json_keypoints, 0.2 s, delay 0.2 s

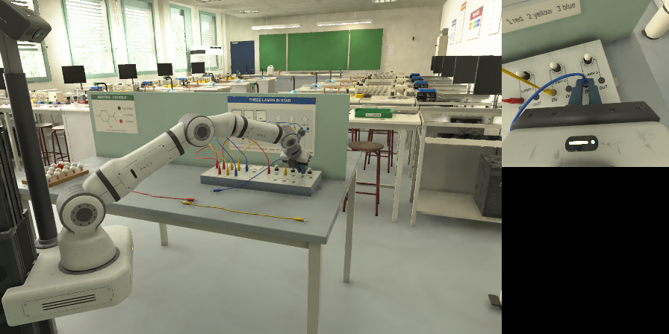R 867 295 76, 49 43 -76, 66 -75 0, 11. Base. Camera 260 -1012 525, 27 92 -29, 96 -29 -3
{"arm": {"points": [808.7, 243.4, 167.2, 857.0, 306.1, 75.7, 877.1, 283.1, 75.6]}, "base": [0.0, 0.0, 0.000]}

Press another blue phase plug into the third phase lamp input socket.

{"arm": {"points": [808.2, 243.7, 156.6, 859.7, 302.5, 64.9, 873.2, 287.0, 64.9]}}
